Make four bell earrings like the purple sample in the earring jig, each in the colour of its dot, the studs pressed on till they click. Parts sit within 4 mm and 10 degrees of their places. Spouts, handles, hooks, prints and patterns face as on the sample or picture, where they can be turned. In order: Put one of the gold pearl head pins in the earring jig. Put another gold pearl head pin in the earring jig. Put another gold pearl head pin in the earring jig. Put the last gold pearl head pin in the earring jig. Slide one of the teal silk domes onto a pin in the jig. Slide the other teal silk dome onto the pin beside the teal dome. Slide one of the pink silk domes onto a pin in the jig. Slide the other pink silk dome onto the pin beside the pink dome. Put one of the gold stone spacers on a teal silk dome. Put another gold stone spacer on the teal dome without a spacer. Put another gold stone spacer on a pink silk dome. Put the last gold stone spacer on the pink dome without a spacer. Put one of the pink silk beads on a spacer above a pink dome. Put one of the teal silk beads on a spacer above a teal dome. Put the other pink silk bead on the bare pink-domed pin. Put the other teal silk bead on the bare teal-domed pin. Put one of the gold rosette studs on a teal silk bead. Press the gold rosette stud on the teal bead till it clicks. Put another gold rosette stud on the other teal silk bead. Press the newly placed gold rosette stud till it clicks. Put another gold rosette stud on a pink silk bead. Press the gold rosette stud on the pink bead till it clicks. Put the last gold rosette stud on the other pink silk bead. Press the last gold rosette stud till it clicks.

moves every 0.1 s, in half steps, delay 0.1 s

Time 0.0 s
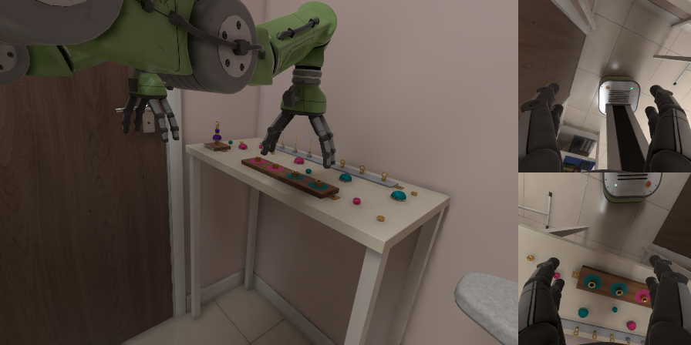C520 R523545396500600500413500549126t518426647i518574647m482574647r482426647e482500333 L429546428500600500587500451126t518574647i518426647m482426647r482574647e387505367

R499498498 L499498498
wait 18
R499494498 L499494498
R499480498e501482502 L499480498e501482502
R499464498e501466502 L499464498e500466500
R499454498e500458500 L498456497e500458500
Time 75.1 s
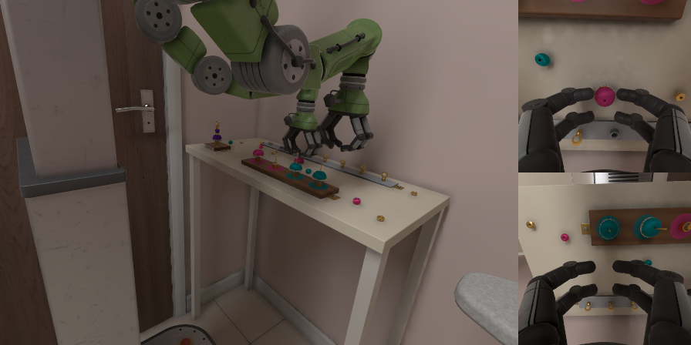C520 R554546417500600500436500577021t519482630i518518631m482518631r482482631e502500362 L538566469500600500436500577028t518522631i518479630m482478630r482522631e466507441

hold
L498510501
L499522503
L498526501
L500524500t500496500i500503500m500502500r500497500
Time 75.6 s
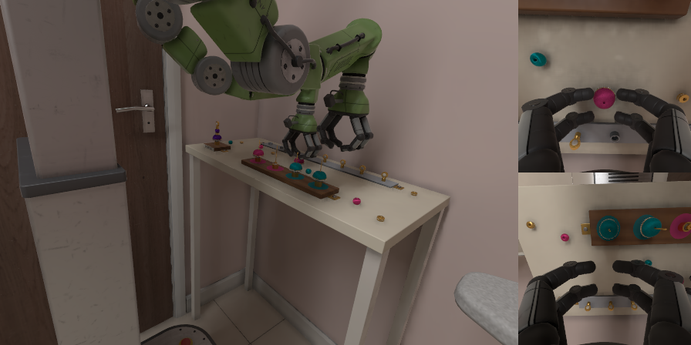C520 R554546417500600500436500577021t519482630i518518631m482518631r482482631e502500362 L538569470500600500436500577028t518522631i518479630m482478630r482522631e466507441

L499518498t500494500i500505500m500505500r500495500
L497510499r500495500
L497506499t500497500i500505500m500505500r500495500
Lt500498500i500505500m500505500r500495500
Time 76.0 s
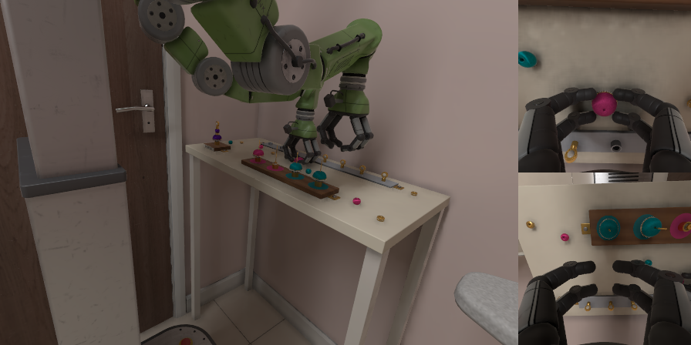C520 R554546417500600500436500577021t519482630i518518631m482518631r482482631e502500362 L538573470500600500436500577019t518517631i518482630m482482630r482518631e466508441

Lt500498500i500505500m500505500r500495500
Lt500502500i500501500m500501500r500499500
Lt500500499i500503498m500503498r500496498
Lt500498498i500505497m500505497r500494497
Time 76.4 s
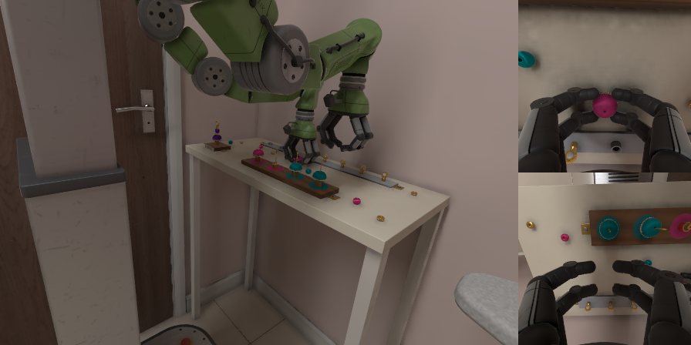C520 R554546417500600500436500577021t519482630i518518631m482518631r482482631e502500362 L538573470500600500436500577015t518516631i518485631m482484631r482516631e466508441

Lt500498498i500504497m500504497r500495497
Li500504498m500503499
Lm500502499
hold
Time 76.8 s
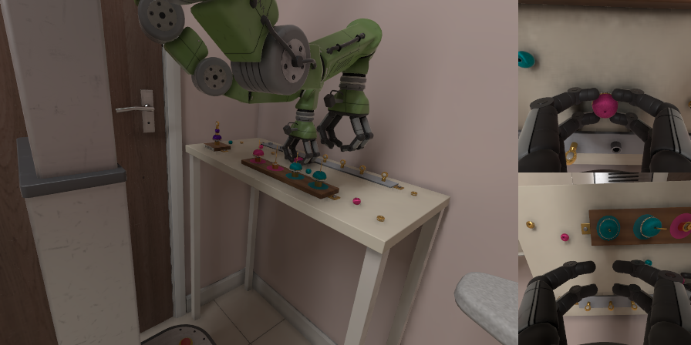C520 R554546417500600500436500577021t519482630i518518631m482518631r482482631e502500362 L538573470500600500436500576015t518516630i518485630m482486629r482515630e466508441

L497498499
L497490499
L496480498i500505498m500503499
L492466491r500495498
